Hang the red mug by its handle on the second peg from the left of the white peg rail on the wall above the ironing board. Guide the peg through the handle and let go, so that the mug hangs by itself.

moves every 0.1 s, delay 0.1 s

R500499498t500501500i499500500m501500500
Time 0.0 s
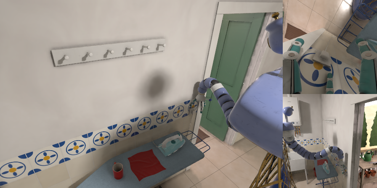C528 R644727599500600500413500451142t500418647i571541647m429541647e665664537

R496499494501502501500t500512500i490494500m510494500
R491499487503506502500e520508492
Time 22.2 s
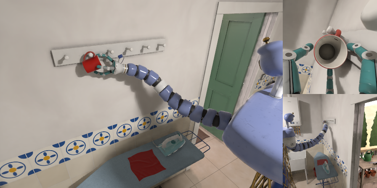C528 R436577485409474468464512592098t500443646i550529647m450529646e550638490

R533516505
R535521503
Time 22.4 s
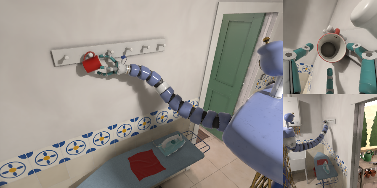C528 R441580486409474468464512592098t500443646i550529647m450529646e553644492

R538521499
R538526495
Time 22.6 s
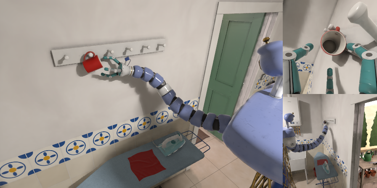C528 R446583487409474468464512593098t500443646i550529647m451529646e556650493

R539524492
R535523490
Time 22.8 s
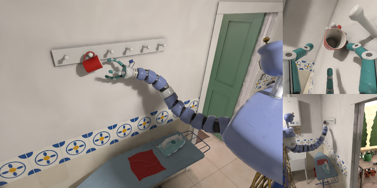C528 R453587486409474468464512593098t500443646i550529647m451529646e560657494

R531519488
R525514489
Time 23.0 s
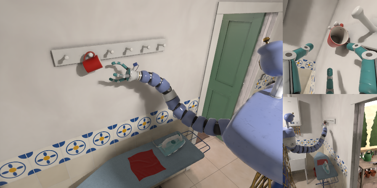C528 R459591485409474468464512593098t500443646i550529647m451529646e564662495

R519512491
R512505494
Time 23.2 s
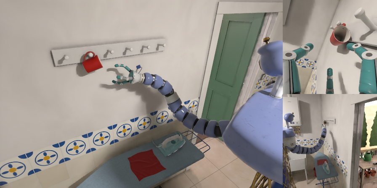C528 R462594483409474468464512593098t500443646i550529647m450529646e566666495

hold
hold
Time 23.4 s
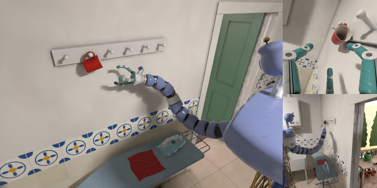C528 R464595482409473468464512592098t500443646i550529647m450529646e567667495

R501500499
hold
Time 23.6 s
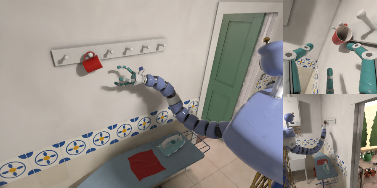C528 R464595482409473467463512592098t500443646i550529647m451529646e567667495

hold
hold
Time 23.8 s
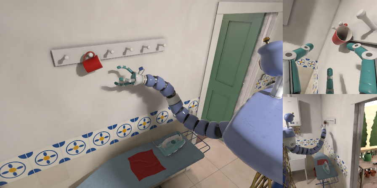C528 R465595482409473467463512592098t500443646i550529647m451529646e567667496

hold
R500500499
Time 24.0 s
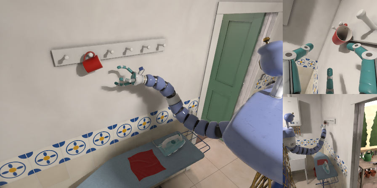C528 R465595483409473467463512592098t500443646i550529647m451529646e567667496

hold
hold
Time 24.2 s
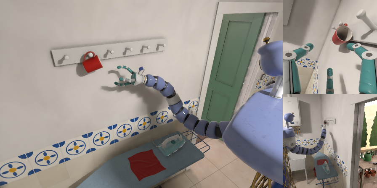C528 R464595483409473467463512592098t500443646i550529647m451529646e567667496

hold
hold
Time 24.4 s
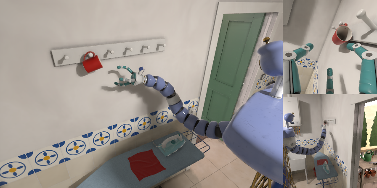C528 R464595483409473467463512592098t500443646i550529647m451529646e567667496

done
